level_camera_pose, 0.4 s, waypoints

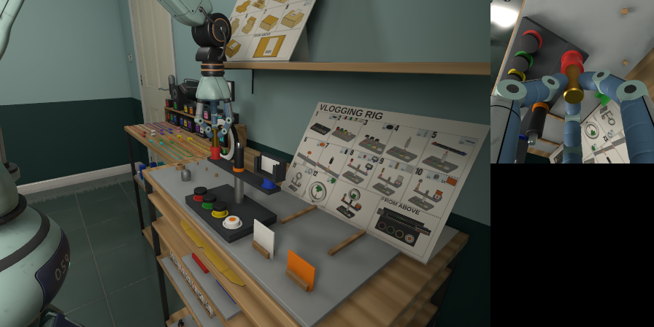R -83 177 709, 0 100 2, 79 -1 62, 13, tips 0 -13 145, 13 8 145, -12 8 145. Base. Camera 1195, 0 35 94, 100 -1 0
R479544427500600502579499562013t500500500i500500500m500500500 B500500500

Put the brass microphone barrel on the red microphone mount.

R479548427500600502579499562049t500538468i455474444m544474446
